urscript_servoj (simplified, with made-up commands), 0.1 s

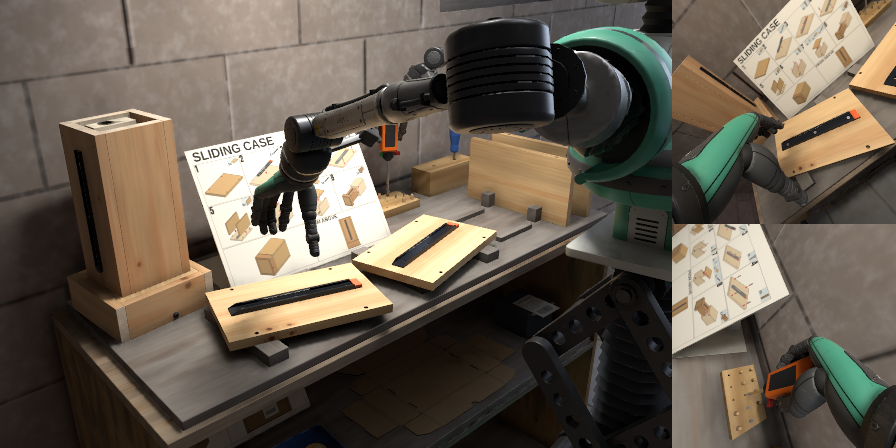R joints 82 34 -78 59 87 -52 -18, 676 -179 1034, 8 -2 -100, 78 62 5, 35, tips 3 18 123, 23 66 125, 6 71 126, -11 76 122, -28 82 110. L joints 34 111 -47 121 98 -33 3, 395 398 1039, -1 -1 -100, -97 26 1, 96, tips 15 12 123, 21 -106 124, 4 -106 125, -13 -107 122, -28 -104 102. Torso joints 341. Base. Camera -309 1041 1454, 64 -67 -38, -73 -68 -3
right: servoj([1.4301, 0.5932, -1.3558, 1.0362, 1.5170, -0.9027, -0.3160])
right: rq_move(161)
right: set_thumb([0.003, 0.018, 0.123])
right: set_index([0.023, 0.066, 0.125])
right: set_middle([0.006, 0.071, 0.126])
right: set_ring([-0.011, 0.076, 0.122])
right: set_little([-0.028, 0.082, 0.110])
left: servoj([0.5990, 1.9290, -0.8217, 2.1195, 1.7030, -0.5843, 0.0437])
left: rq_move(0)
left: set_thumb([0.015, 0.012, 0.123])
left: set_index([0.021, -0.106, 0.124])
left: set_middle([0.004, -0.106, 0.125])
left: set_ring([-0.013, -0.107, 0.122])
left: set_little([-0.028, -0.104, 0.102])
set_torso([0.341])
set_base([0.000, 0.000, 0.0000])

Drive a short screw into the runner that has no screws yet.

right: servoj([1.4452, 0.5927, -1.3493, 1.0371, 1.5175, -0.9224, -0.3134])
right: rq_move(201)
right: set_thumb([0.006, 0.041, 0.118])
right: set_index([0.022, 0.056, 0.123])
right: set_middle([0.005, 0.063, 0.124])
right: set_ring([-0.011, 0.074, 0.122])
right: set_little([-0.028, 0.083, 0.110])
set_base([0.000, 0.000, -0.0001])
